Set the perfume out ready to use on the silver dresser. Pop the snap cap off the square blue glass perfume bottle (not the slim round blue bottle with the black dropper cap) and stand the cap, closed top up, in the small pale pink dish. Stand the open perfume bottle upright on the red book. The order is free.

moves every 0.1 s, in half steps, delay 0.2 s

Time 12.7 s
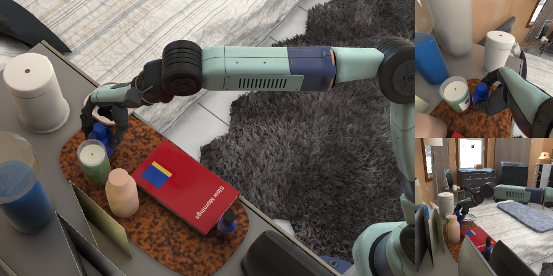C560 R464716375474586457414500552036t515516625i524567626m506567626r490540566l479539559e598671387

Rt502524495i499492497m500491497l501500497
Rt502521495i499491497m500490496r500500497
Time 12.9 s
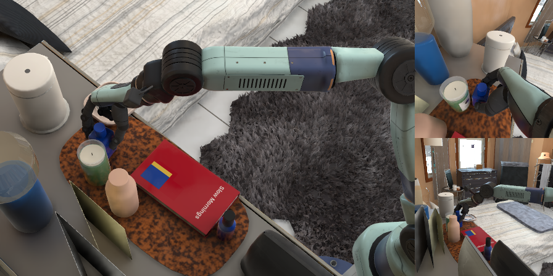C560 R464716375474586457414500552034t515518625i524567625m506567625r490540565l479539559e598671387

Rt502521495i499489497m500489496r500500497l501501498
Rl501500498
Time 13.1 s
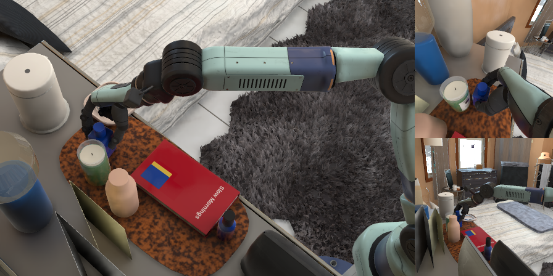C560 R464716375474586457414500552033t515519624i524567625m506568625r490540563l479539557e598671387

Rr500500497l500500498
hold
Rr500501497l500500498
hold
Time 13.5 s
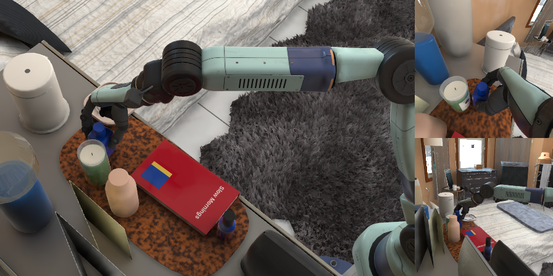C560 R464716375474586457414500552033t515519624i524567625m507567625r490540559l479540554e598671387

Rr500501498l500501498
R503484503
R506458508r500501498e506488490
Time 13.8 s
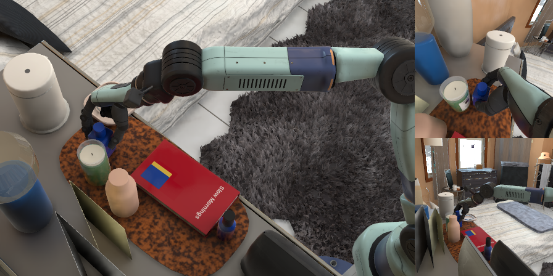C560 R464716375474586457414500552033t515519624i524567625m507567625r490541558l479540553e598671387

R522434505
R544426495500502500500l500501499
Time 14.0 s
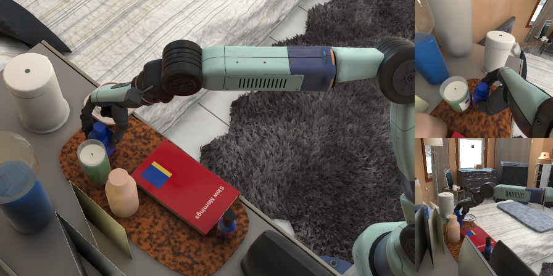C560 R464714375474586457414500552033t515519624i524567625m507567625r490541557l478541552e598671386

R570438476500504500500r499501499
R594464454500506500500
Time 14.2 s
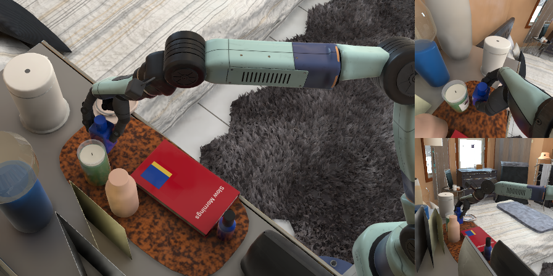C560 R467708376474586457415500552033t515519624i524567625m507567625r490542556l478541552e601668385

R610484438500508500500
R619498430500508500500
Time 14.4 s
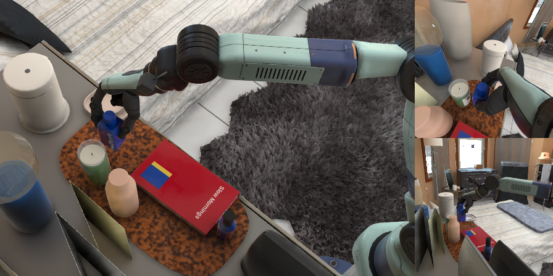C560 R474704373473586458415500553033t515519624i524567625m507567625r490542556l478542551e609663382

R619502430501508498500
R618506432500506497500
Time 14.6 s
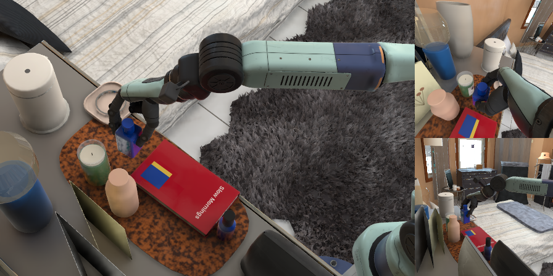C560 R484703367471586458417499556033t515519624i524567625m507567625r490542556l478542551e619657376

R603514437500504497500e594456391
R581526451
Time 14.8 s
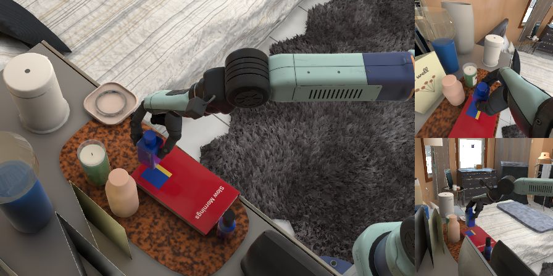C560 R494703361471587459418499558033t515519624i524567625m507567625r490542556l478542551e629652368

R552530466
R529522485
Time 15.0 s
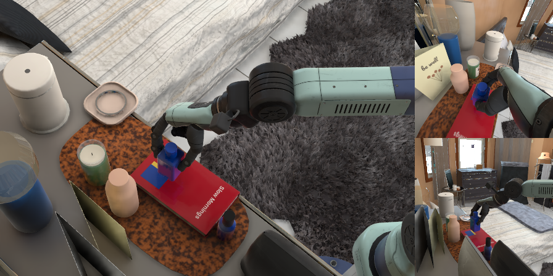C560 R502705356470587460419499558033t515519624i524567625m507567625r490542556l478542551e636648358

hold
hold
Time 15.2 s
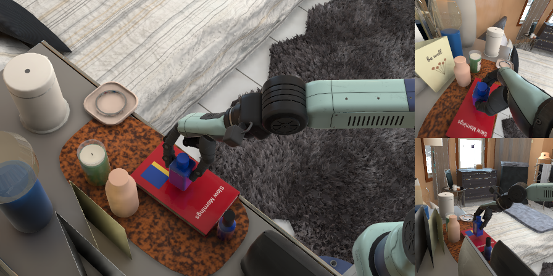C560 R505707354471587460419500559033t515519624i524567625m507567625r490542556l478542551e637648356

hold
hold
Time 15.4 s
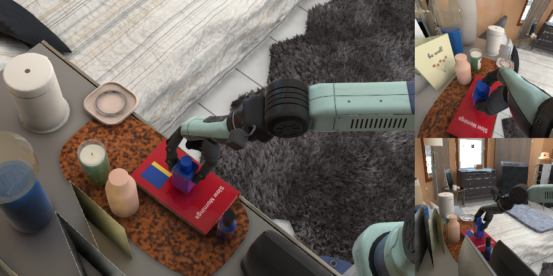C560 R505708354471587459419500558033t515519624i524567625m507567625r490542556l478542551e639648355

R500504500
R500510500
R500516500
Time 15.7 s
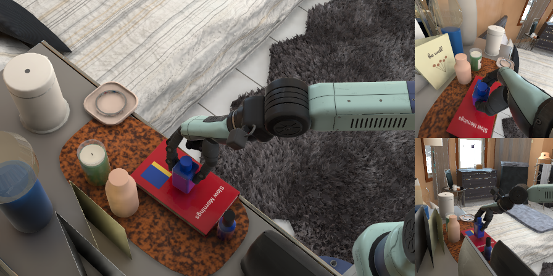C560 R505708354471587459419500558033t515519624i524567625m507567625r490542556l478542551e638648355

R500516500
hold
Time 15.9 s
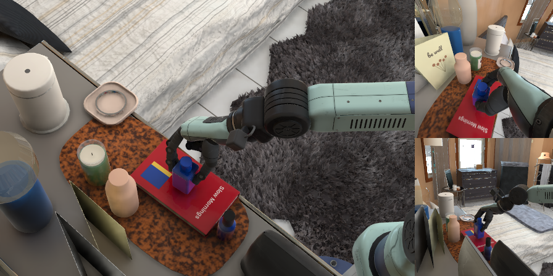C560 R505710354471587459419500558033t515519624i524567625m507567625r490542556l478542551e638648355

R500504500
hold
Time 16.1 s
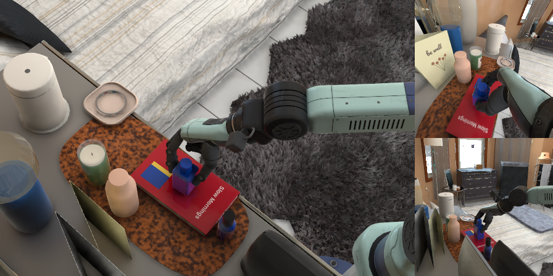C560 R505711354471587459419500558033t515519624i524567625m507567625r490542556l478542551e638648356

hold
R502502501t501511498i499495499m499494498
Rt499500500i499500500m500499500
Rt500498500i500502500m500502500
R500502500t500496500i500504500m500504500
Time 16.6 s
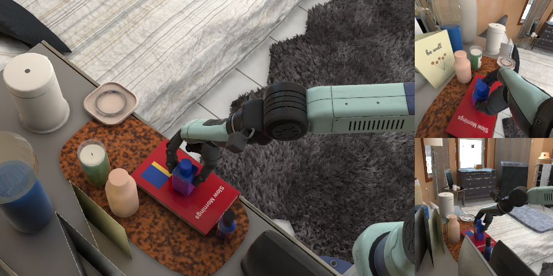C560 R505711354471587459419500558033t516519624i524567625m506567625r490542556l478542551e638648356

Rt500493500i500511500m500511500r500499502l500499501
Rm500510500r501497503l500499503
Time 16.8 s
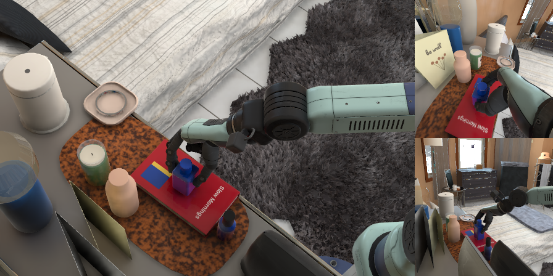C560 R506711354471587459419500558038t515517624i524569625m507570625r490542556l478542551e638648356

Rt500499500m500507500r500498506
Rt500502500i500502500m500502500r500499504l501498506
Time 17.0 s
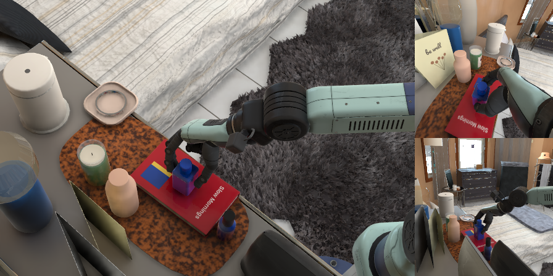C560 R505711354471587459419500558050t515512624i524577625m507577625r490541557l478541552e638648356

Rt500503500r500500503l501500503
Rr500500502l500501503
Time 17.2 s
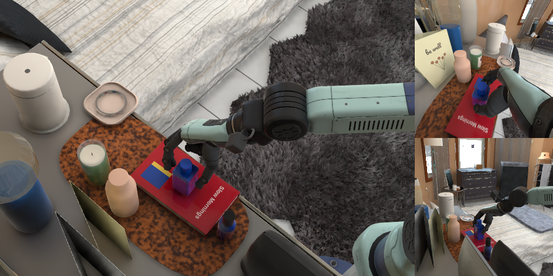C560 R505711354471587459419500558051t515513624i524579625m507579625r490540561l478540555e638648356

R501490498503498500500r500500502l500500502
R504476498507496495500r500500502l501499503
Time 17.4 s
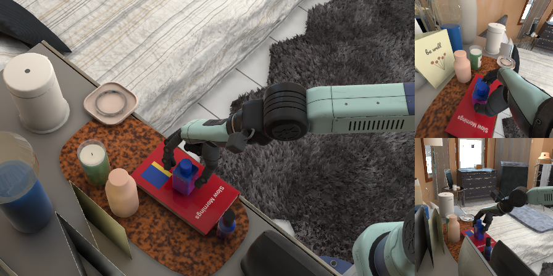C560 R505711354471587459419500558050t515514624i524579625m507579625r490540562l478540557e638648356

R505460497511492493500r500500502
R507454498513488490500r500500502
